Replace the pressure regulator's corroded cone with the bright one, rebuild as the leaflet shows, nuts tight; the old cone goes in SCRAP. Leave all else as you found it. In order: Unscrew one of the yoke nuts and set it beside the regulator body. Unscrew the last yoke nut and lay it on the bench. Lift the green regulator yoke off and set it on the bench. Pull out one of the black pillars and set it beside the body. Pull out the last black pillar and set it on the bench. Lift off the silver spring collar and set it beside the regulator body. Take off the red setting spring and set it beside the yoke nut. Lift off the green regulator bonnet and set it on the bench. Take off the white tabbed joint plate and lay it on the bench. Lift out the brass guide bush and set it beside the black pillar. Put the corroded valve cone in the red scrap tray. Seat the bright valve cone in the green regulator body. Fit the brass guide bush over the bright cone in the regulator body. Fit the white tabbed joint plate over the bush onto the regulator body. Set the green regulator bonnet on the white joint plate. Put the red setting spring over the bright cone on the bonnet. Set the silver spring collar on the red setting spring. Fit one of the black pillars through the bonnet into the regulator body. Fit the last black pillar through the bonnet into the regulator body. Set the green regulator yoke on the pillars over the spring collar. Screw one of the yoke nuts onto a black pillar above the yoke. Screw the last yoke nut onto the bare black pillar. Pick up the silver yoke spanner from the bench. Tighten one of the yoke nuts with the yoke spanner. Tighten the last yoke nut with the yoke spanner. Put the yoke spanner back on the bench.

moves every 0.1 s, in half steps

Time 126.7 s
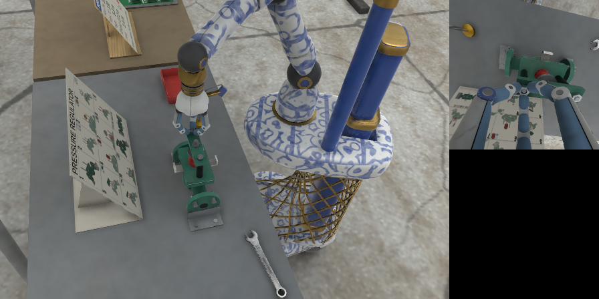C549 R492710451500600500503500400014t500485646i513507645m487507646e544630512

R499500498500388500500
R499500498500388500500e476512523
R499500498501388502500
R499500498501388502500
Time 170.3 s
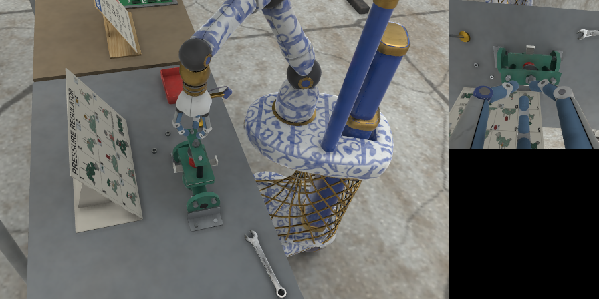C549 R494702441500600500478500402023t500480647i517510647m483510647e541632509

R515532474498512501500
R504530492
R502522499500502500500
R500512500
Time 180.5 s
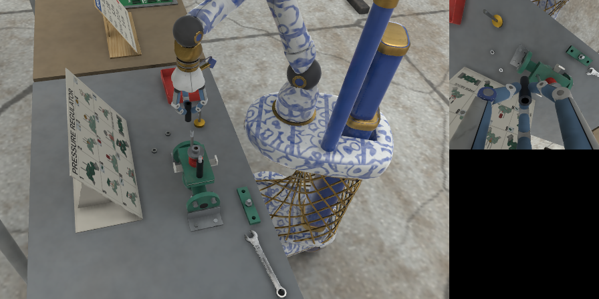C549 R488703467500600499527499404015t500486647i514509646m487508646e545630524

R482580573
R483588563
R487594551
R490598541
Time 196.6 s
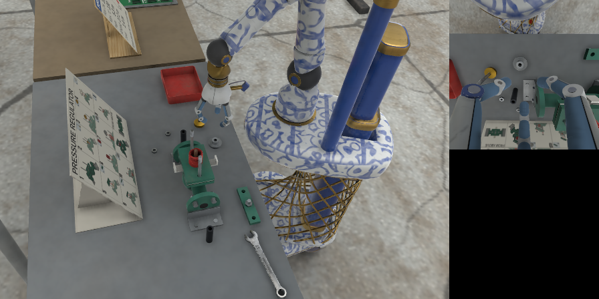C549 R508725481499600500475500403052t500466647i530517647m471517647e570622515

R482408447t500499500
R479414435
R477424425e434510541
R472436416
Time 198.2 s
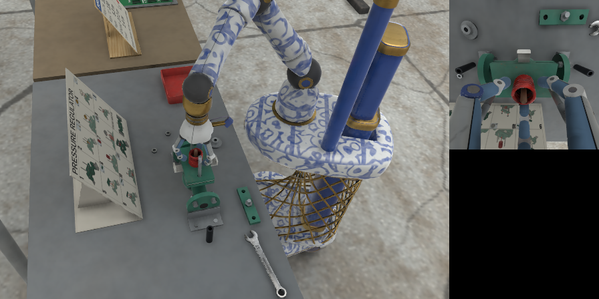C549 R495724439500600500475500403053t500466647i530517647m470518647e532638509

R500504500
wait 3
Rt500506500i495498500m505497500
hold
Rt500506500i495498500m505497500
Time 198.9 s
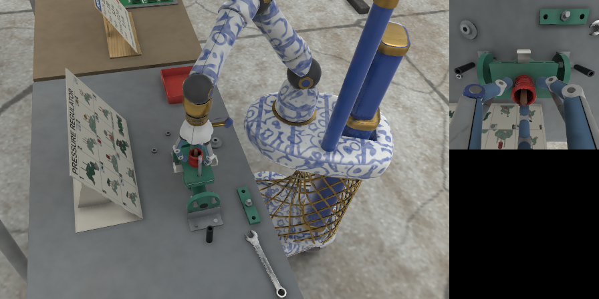C549 R495725439500600500475500403046t500470647i527516647m473516647e532638509

Rt500506500i495497500m505497500
Rt500506500i495497500m505497500
Rt500501500i495497500m501499500
Rt500503499i498498499m503497499
Rt500507497i494496497m508495496
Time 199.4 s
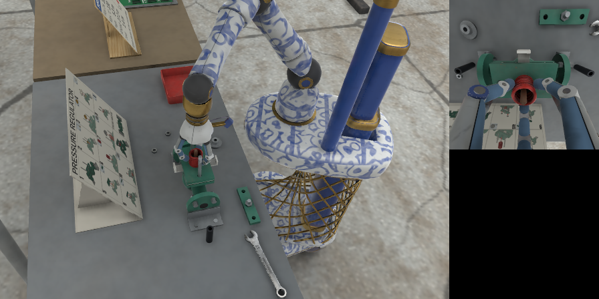C549 R495725439500600500475500403038t500473647i523513647m476514647e532638509

R500494500t500506498i495497498m507496497
R500482500
R501462502
R501440502i495497498m505496498
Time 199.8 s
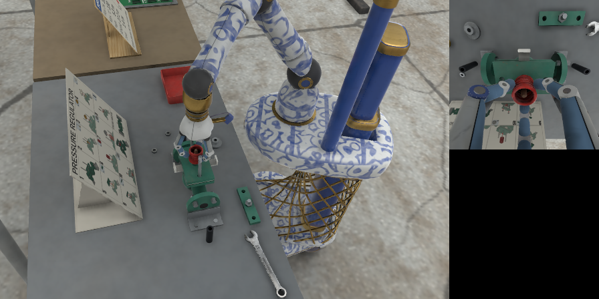C549 R495719439500600500475500403037t500474647i523513647m477514647e533637509

R500422500
R499410498t500506497i494497497m506495497
R495414510t500507498i493496497m507494497
R486430528m508494497
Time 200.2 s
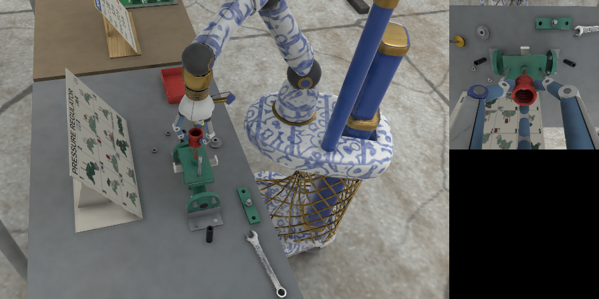C549 R494701441500600500475500403037t500474647i523513646m477514647e538633509

R471452552e509494527
R458476575m508495497
R451500588
R452518590
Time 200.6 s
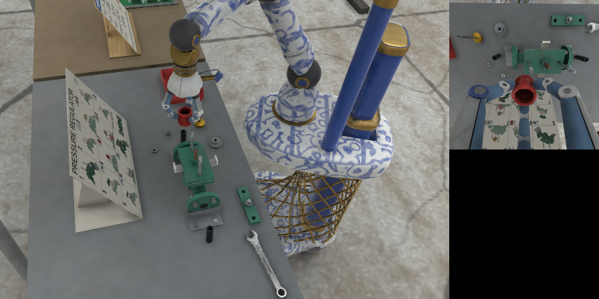C549 R486698457500600499475499403037t500474647i523513646m477514647e540632517

R454536585
R457552580
R461564574
R465574564
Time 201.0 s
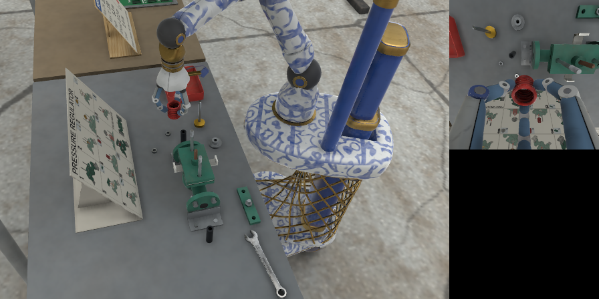C549 R477710474500600499475500403037t500474647i523513646m477514647e539633525

R471582554
R477588546e470524529
R481594538
R484598528
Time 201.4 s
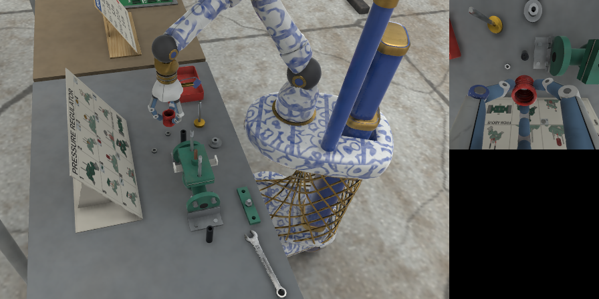C549 R472730483500600500475500403037t500474647i523513646m477514647e533638531

R489598518
R493598511
R496588508498500501500
R499570503
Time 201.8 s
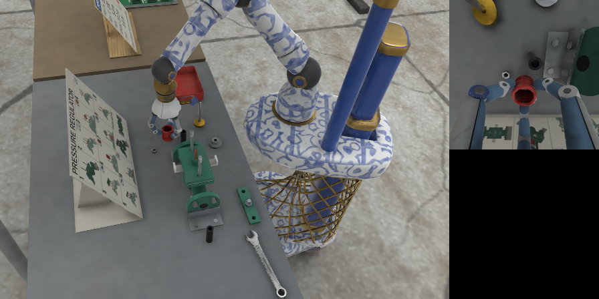C549 R470750485501600500475500403037t500474647i523513646m477514647e525645532

R502548499
R502530499
R500516500
hold
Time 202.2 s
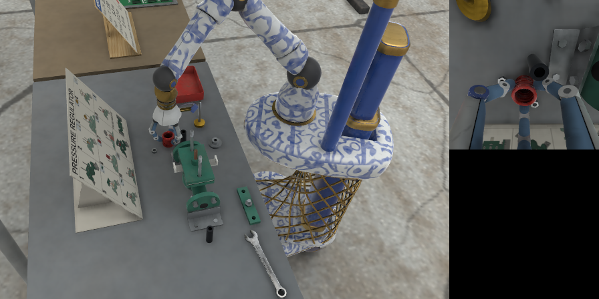C549 R470756485500600500475500403037t500474647i523513646m477514647e521649531

hold
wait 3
Rt500504499i497498499m504497499
R500496500t500499500i499500500m501500500
R500486500i501501500m499500500
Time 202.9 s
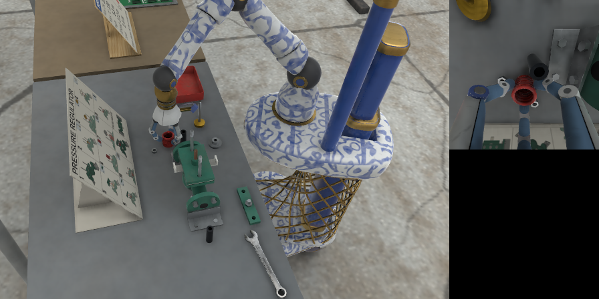C549 R470756485500600500475500403039t500473647i523514647m476514647e521648531

R501472502t500498500i501501500m499501500
R501448502t500498500i502501500m498501500e521482508
R502424499t500497500i503501500m497501500e530474507
R504404494t500493500i506503500m494503500e537466498
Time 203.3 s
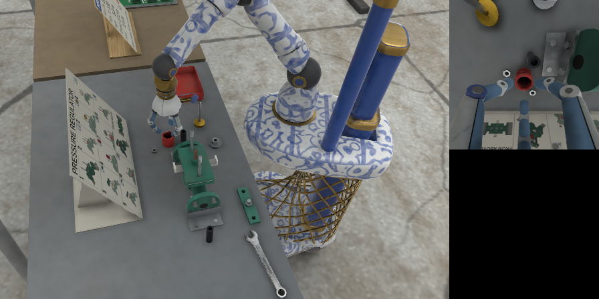C549 R470743485500600499475499403044t500470647i525515647m474515647e526644532

R508396485502500499500t500494499m496502499e539464491
R515396474t500496499e537468486
R520398464
R527404453
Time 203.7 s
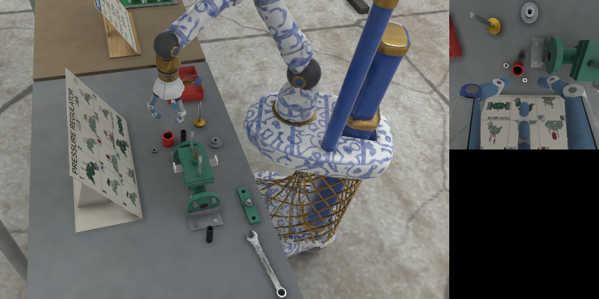C549 R474720479500600500475500403053t500465647i530517647m470517646e535637529

R533412441
R537424429
R543436420
R547450413
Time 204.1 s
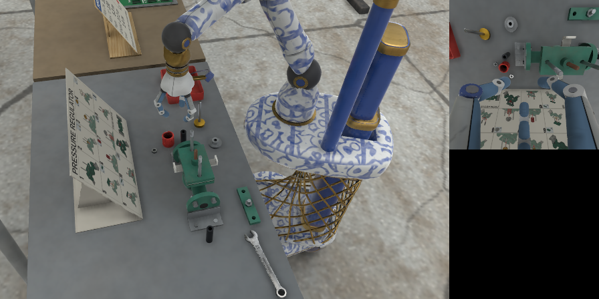C549 R482705463500600500475500403054t500465646i530517647m470517646e540633522

R549464408
R551482405t500501500
R550500410
R540524430e481512468
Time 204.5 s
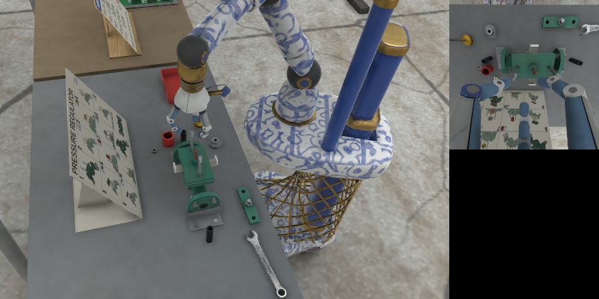C549 R493702444500600500475500403053t500466646i530517647m470517646e539633512

R525546454
R511572477
R504588492
R500586500
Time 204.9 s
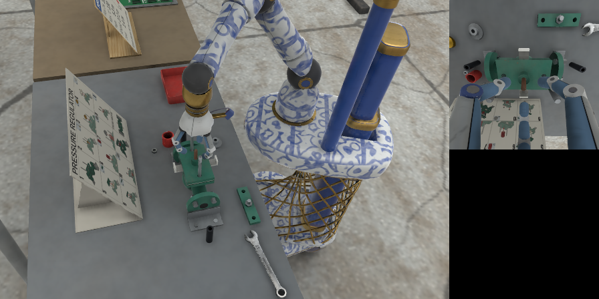C549 R495719439500600500475500403053t500466646i530517647m470517646e534636509

R501576502
R501552502
R501532502
R500514500
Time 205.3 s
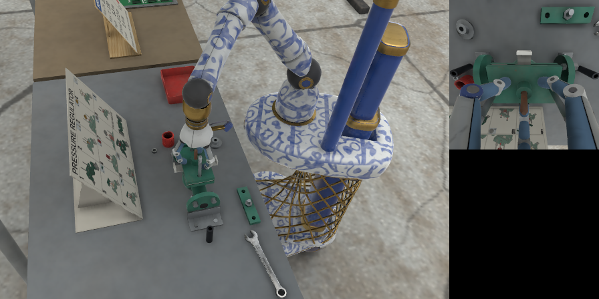C549 R495729439500600500475500403053t500466646i530517647m470517646e531639508

hold
hold
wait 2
Rt500505500i495497500m504498500
hold
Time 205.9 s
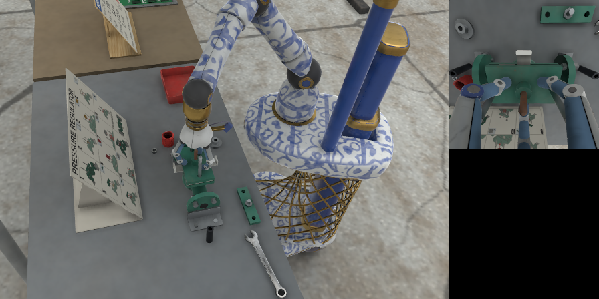C549 R495729439500600500475500403049t500468646i528516647m472516646e531639508

Rt500505500m504498500
Rt500505500i495497500m504498500
Rt500505500i495497500m504498500
Rt500505500i495497500m504498500
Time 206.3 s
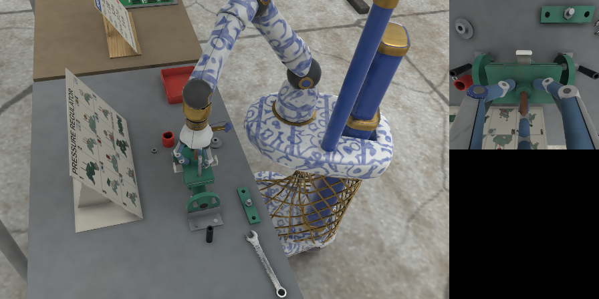C549 R495729439500600500475500403036t500475646i522513647m476514646e531639508

Rt500505500i495497500m504497500
Rt500505500i495497500m504497500
Rt500505500i495497500m504497500
Rt500505500i495497500m504498500
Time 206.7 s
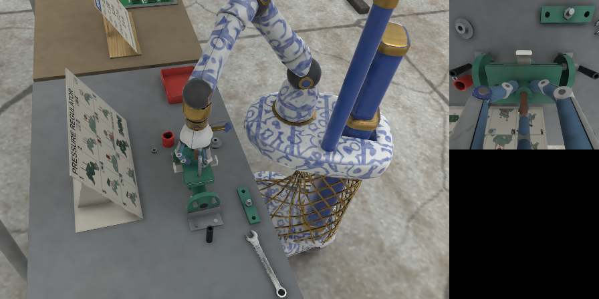C549 R495729439500600500475500403025t500480647i517510647m481511646e531639508

Rt500499500i495497500m504498500
Rt500499500i499499499m504498500
Rt500506497i493496496m505497497
Rt500516493i482490489m516491491
Rt500522489i474485482m524486484
Rt500517492i478487486m519488488
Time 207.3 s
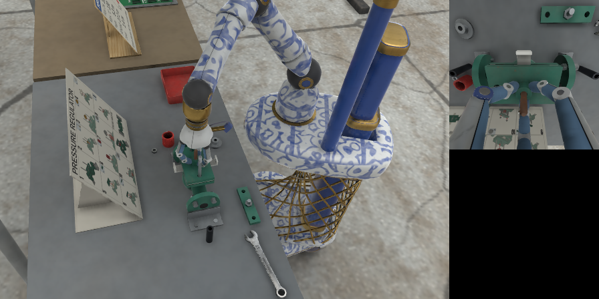C549 R495729439500600500475500403020t500482646i514509646m484510646e531639508

R500492500i479487487
R500480500t500517492i478487486m520487488
R500458500t500519491i477486485m521487487
R501430502t500521488i475485482m523485484e518486511
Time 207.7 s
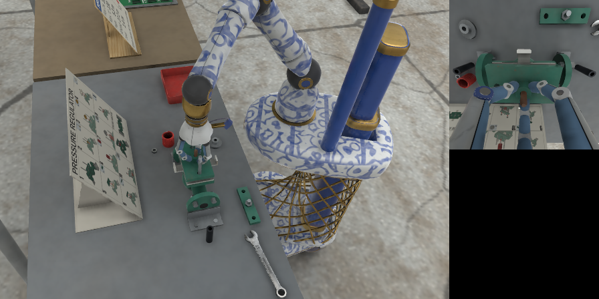C549 R495724439500600500475500403020t500482647i514509646m485510646e532638508

R501404502t500524487i472483480m525484482
R500392500
R507398502
R514418510m524483483
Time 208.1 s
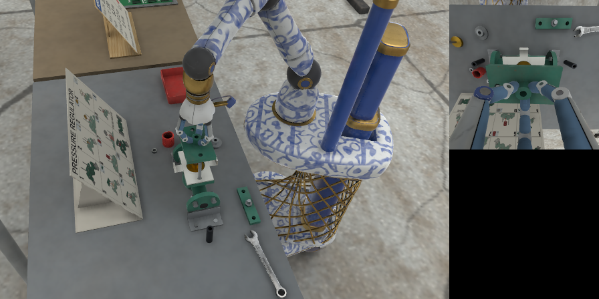C549 R496704440500600500475500403019t500482646i514509646m486511645e537634509

R532446527
R562474547
R578502558
R582528561e616458514
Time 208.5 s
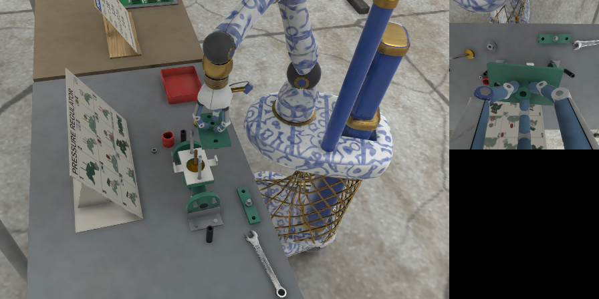C549 R509701449499600499475499403019t500482646i513509646m485510646e554626514

R573554556502502499500e615470491
R561574549504502499500e601482467
R542588537e546494479
R524594522e465506516
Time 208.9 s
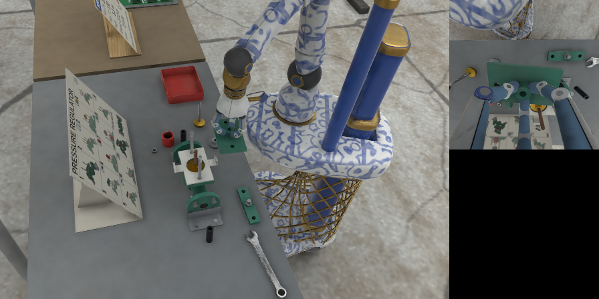C549 R520718458499600500474500403019t500482646i513509646m485510646e573622511

R509596509t500524486i475482480e412516533
R503598501497500499500
R503600497
R502598499
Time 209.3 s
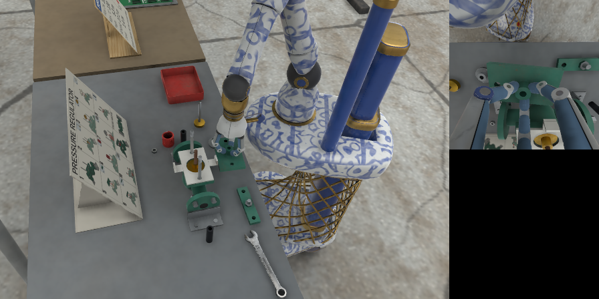C549 R521741459501600500474500403019t500482646i513509646m485510646e552626516

R502586499
R499568498
R499546498
R500528500
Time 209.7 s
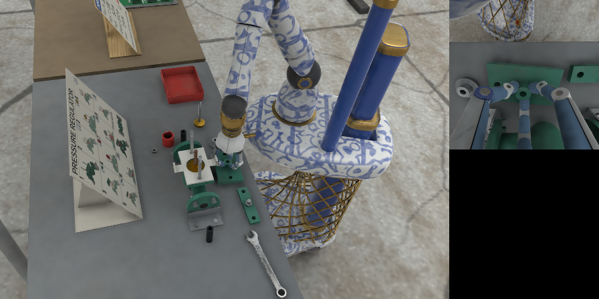C549 R521756458500600500474500403019t500482646i513509646m485510646e540633511

R501512502
R501500502498498501500
Ri475481480
R500496500500500500500
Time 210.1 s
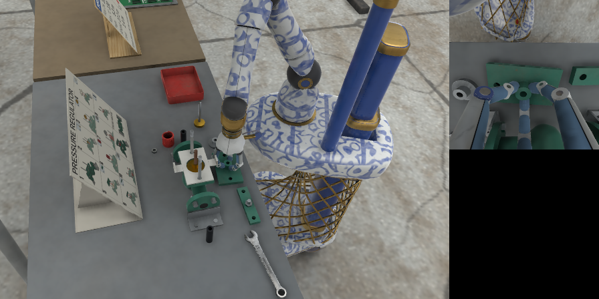C549 R521757459500600500475500403019t500482646i513509646m485510646e539633510

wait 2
R500500500t500513494i487489492m513491493
Rt500499500i499500500m501500500
R500496500i501500500m499500500
R498496501t500499500i501501500m499501500
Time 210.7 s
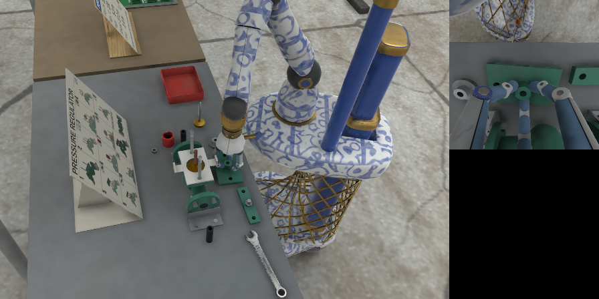C549 R521757458500600500475500403023t500479647i515510647m483511646e539633510

R498488501t500499499i501501499m499501499
R500476500t500498499i502501499m498501499
R500452500t500494499i508503499m495502500
R498428501t500495500
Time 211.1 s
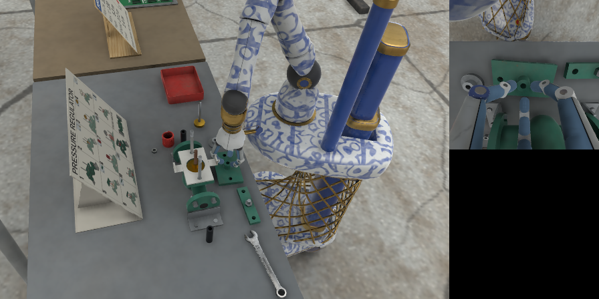C549 R521749458500600500475499403031t500475646i519512646m480512646e543631512

R493408498t500497501i505502500
R487398494502500499500e561474520
R479396488
R469398483
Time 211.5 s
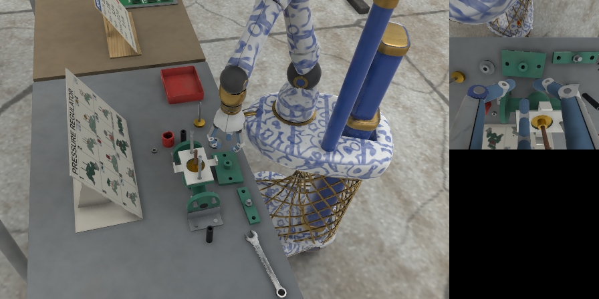C549 R517728457500600500475500403036t500474647i522513646m478513646e556625516

R458400476
R449406468
R437416462500500500500
R427426457
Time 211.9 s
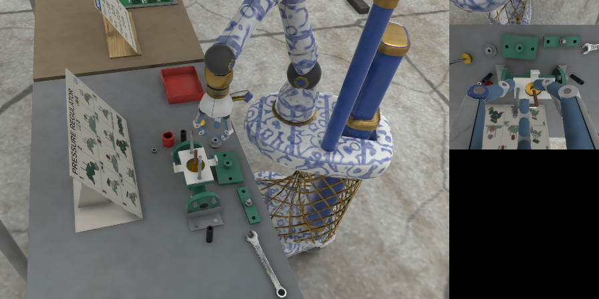C549 R506708450500600500475500403036t500474647i522513646m478513646e553626516

R417442452
R409460448
R406482447498500501500
R413506449
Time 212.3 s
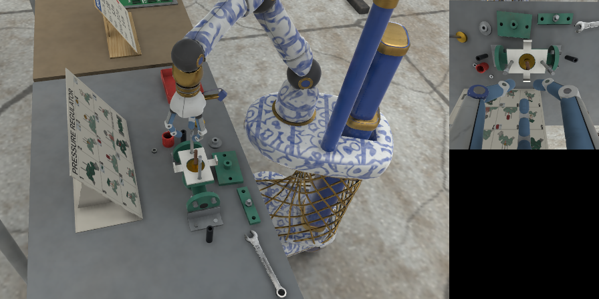C549 R487702439501600499475500403036t500474647i522513646m478513646e535636509

R437536464
R466560480e461534484
R487582492
R495598497
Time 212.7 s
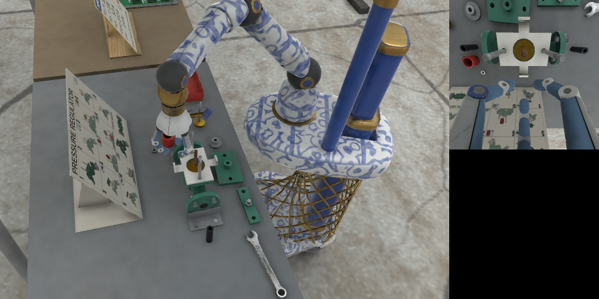C549 R481716436501600500475500403036t500474647i522513646m478513646e525644504

R499594498
R502576499
R501550502
R501530502
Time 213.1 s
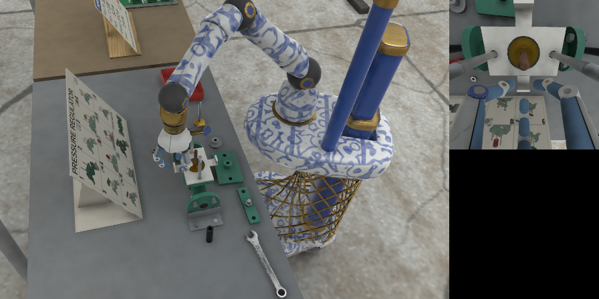C549 R481730436500600500475500403036t500474647i522513646m478513646e522647503

R500514500
hold
hold
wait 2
Rt500506500i497498501m503498501
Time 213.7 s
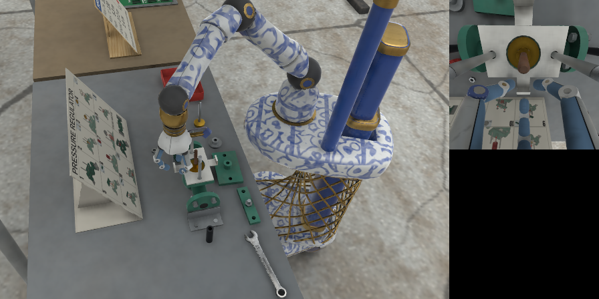C549 R481732435500600500475500403036t500474647i522513646m478513646e521648503

hold
Rt500506500i496497500m504498500
Rt500506500i495497500m505497500
Rt500506500i495497500m505497500
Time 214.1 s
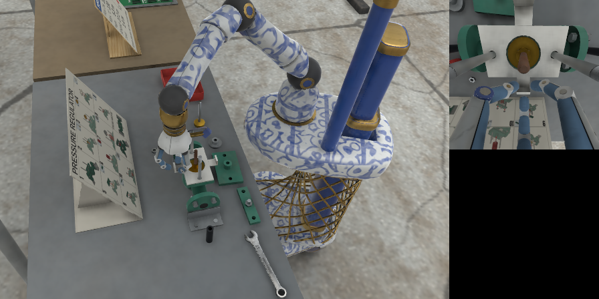C549 R481732435500600500475500403023t500482647i517510647m483510647e521648503

Rt500506500i495497500m504497500
Rt500506500i495497500m505497500
Rt500506500i495497500m505497500
Rt500506500i495497500m505497500
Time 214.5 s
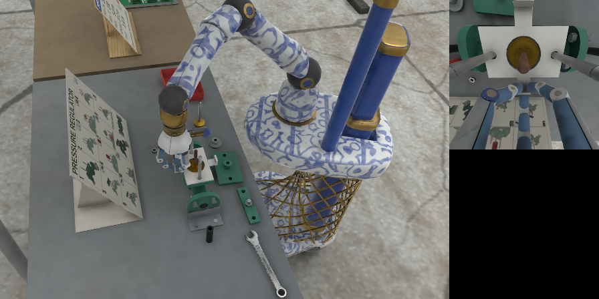C549 R481732435500600500475500403010t500489647i512507647m488507647e521648503

Rt500506500i495497500m505497500
Rt500500499i495497499m501499499
Ri494497499
Rt500506498i496498498m506496497
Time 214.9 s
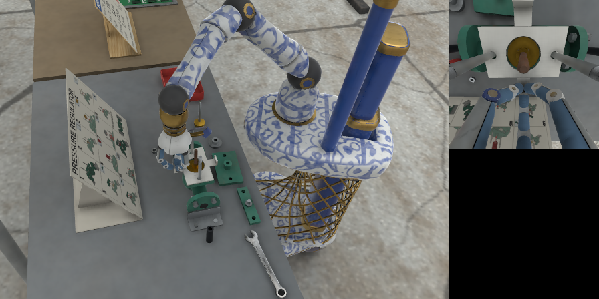C549 R481732435500600500475500403006t500490647i507504647m488507647e521648503

Rt500513494i489494493m515492492
Rt500518491i483491487m523487486
Rt500518489i480489485m525486483
R500494500t500517490i480489485m524486484
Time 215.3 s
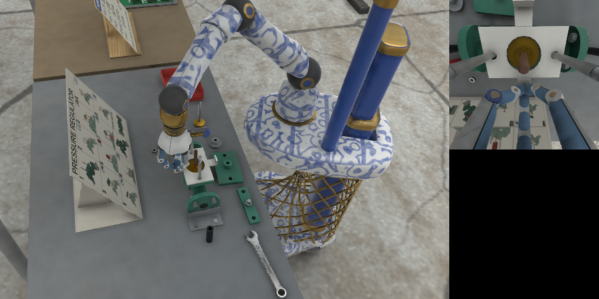C549 R481732435500600500475500403001t500494646i506503646m490506647e521648503

R500482500
R500462500m523486484
R500438500
R497416499e516484503
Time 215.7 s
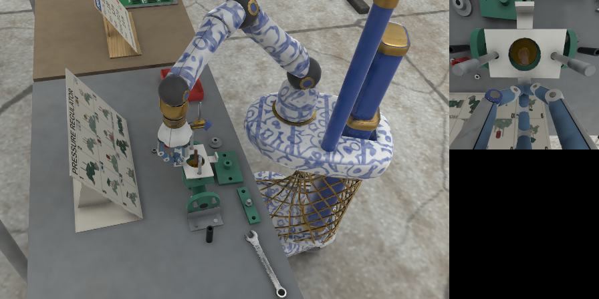C549 R481722436500600499475499403001t500493647i506503646m490506647e524645504

R497400499e516484499
R497402499e517486494
R500416500e514490491
R494438508
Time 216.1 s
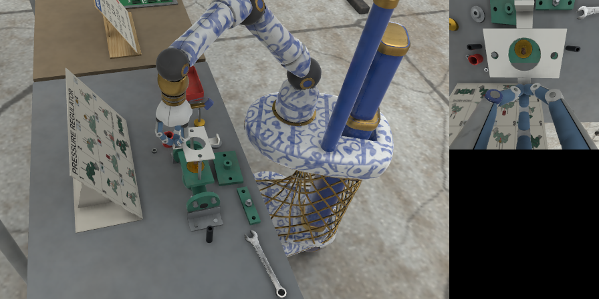C549 R481703436500600499475499403001t500493647i506503646m490506647e527642503

R483462525
R470482548
R458494569
R450502584
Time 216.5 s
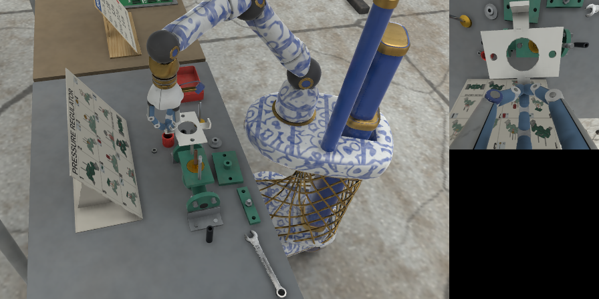C549 R474700447500600499475499403001t500493647i506502646m490506647e528641508

R445506590
R444512592
R444516592
R444518590
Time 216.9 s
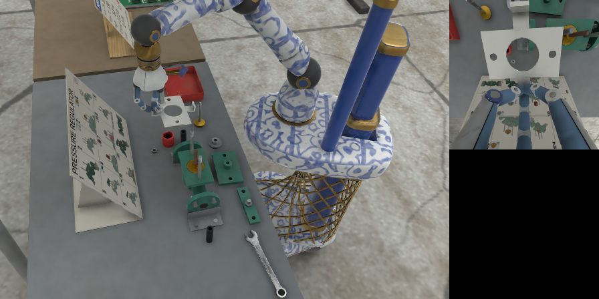C549 R462703467500600499475499403000t500493647i506502646m490506647e526642517

R445518590503500501500e482518540
R445522590
R445526590
R445532588
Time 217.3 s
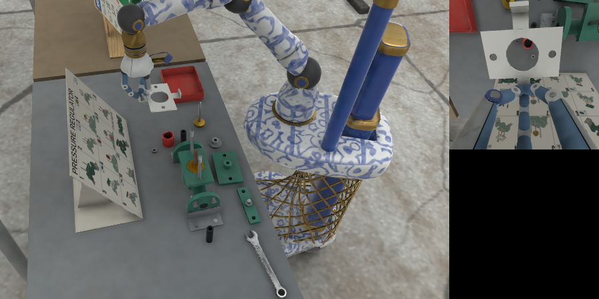C549 R450708486500600500475500403000t500493647i506502646m490506647e522647525

R447536587
R449538587
R450544584
R452552577
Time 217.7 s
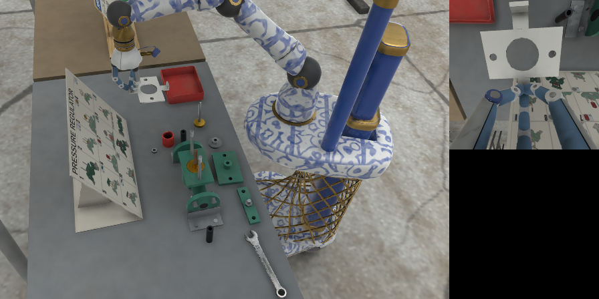C549 R439717505500600500475500403000t500493647i506502646m490506647e517654531

R453562575
R460572564
R467584553
R478592535e481546525
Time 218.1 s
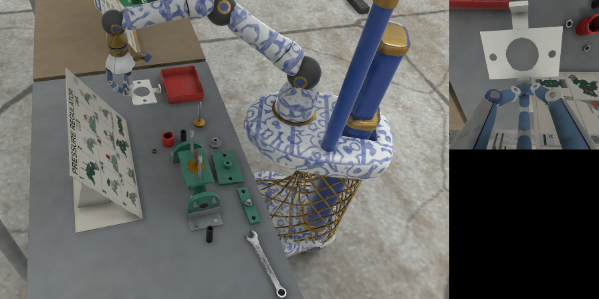C549 R431734517500600500475500403000t500493647i506502646m490506647e511664536

R490600516
R499596503498500501500
R499580498
R500558500
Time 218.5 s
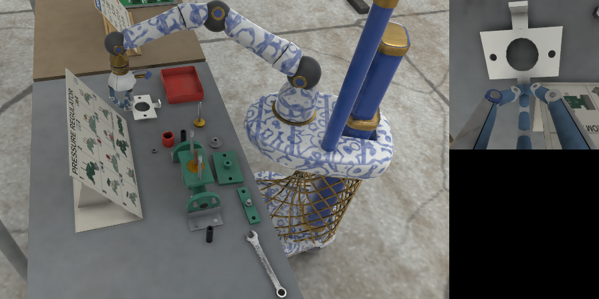C549 R431753519500600499475500403000t500493647i506502646m490506647e508672539

R502540499
R500526500
R500520500
R500514500
